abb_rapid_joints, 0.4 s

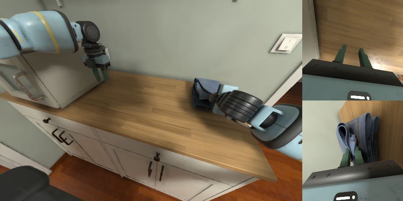R joints 108 36 -73 108 -158 80 -17, 673 -159 961, 88 -5 -47, -47 4 -88, 14. L joints -23 138 50 66 119 -89 14, 607 405 999, -1 1 -100, -1 -100 -1, 39. Torso joints 333. Base. Camera 220 25 1245, 75 22 -63, 29 -96 0
T_ROB_R: MoveAbsJ [107.8,35.7,-73.4,108.0,-157.6,80.4,-17.3], vmax, fine, tool0;
T_ROB_R: g_MoveTo 13.9;
T_ROB_L: MoveAbsJ [-22.9,138.4,50.4,65.7,118.8,-88.7,13.9], vmax, fine, tool0;
T_ROB_L: g_MoveTo 38.7;
Set_torso [333.5];
Set_base [0.0,0.0,0.0];

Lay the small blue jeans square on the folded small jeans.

T_ROB_R: MoveAbsJ [107.4,36.6,-73.2,109.5,-156.5,80.4,-17.5], vmax, fine, tool0;
T_ROB_R: g_MoveTo 8.2;
T_ROB_L: MoveAbsJ [-22.8,138.3,50.4,65.7,118.8,-88.7,13.9], vmax, fine, tool0;
